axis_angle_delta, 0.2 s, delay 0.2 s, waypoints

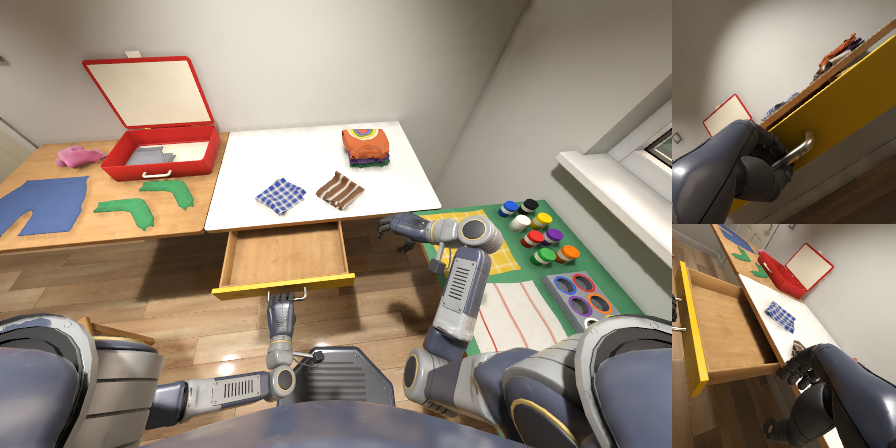R 441 -158 872, 15 19 -97, 60 76 24, 52, tips 15 13 125, 21 80 126, 4 81 125, -12 81 121, -27 83 109. L 329 150 680, 66 7 -74, -74 -7 -67, 0, tips 16 -49 120, 22 -58 124, 4 -49 125, -13 -54 122, -28 -67 109. Base. Head 0 54. Camera 107 0 1431, 58 0 -82, 0 -100 0

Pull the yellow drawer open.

right position: 0.0 0.0 0.0; gripper: 5.2; thumb: 0.0 -0.1 0.0; index: -0.1 0.0 -0.1; middle: 0.0 0.0 0.0; ring: 0.0 0.0 0.0
left position: -0.4 0.0 -0.1; rotation: -0.26 -0.26 0.93 0.7; thumb: 0.0 0.3 0.0; index: 0.0 -0.3 0.0; middle: 0.0 -0.2 0.0; ring: 0.0 -0.3 0.0; little: 0.0 -0.5 0.0
base: 0.0 0.0 0.0
head: 0.1 0.0
